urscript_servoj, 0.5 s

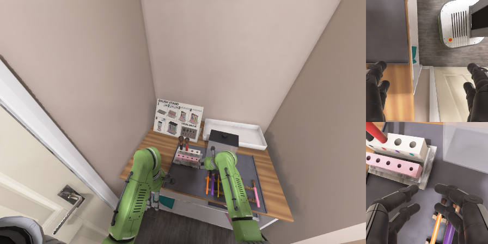R joints -5 -34 86 48 37 -87 115, 555 -109 913, 43 23 -87, 13 -97 -19, 24, tips 19 -20 147, 18 20 147, -18 20 146, -18 -20 147. L joints -11 -57 96 78 118 153 116, 365 131 987, 3 -5 -100, -98 20 -4, 126, tips 18 74 147, 18 -74 147, -18 -74 147, -18 74 147. Torso joints 744. Base. Camera 118 5 1603, 78 5 -62, 6 -100 0
servoj([-0.0854, -0.5955, 1.5067, 0.8321, 0.6411, -1.5161, 2.0002]) # right
rq_move(206) # right
set_thumb([0.019, -0.020, 0.147]) # right
set_index([0.018, 0.020, 0.147]) # right
set_middle([-0.018, 0.020, 0.146]) # right
set_ring([-0.018, -0.020, 0.147]) # right
servoj([-0.1946, -0.9919, 1.6798, 1.3565, 2.0597, 2.6764, 2.0243]) # left
rq_move(0) # left
set_thumb([0.018, 0.074, 0.147]) # left
set_index([0.018, -0.074, 0.147]) # left
set_middle([-0.018, -0.074, 0.147]) # left
set_ring([-0.018, 0.074, 0.147]) # left
set_torso([0.744])
set_base([0.000, 0.000, 0.0000])

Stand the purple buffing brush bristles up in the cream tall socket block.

servoj([-0.0960, -0.4204, 1.4730, 0.6858, 0.6685, -1.9222, 2.3842]) # right
set_index([0.018, 0.019, 0.147]) # right
servoj([-0.1947, -0.9827, 1.6589, 1.3672, 2.0627, 2.6729, 2.0274]) # left
set_torso([0.747])
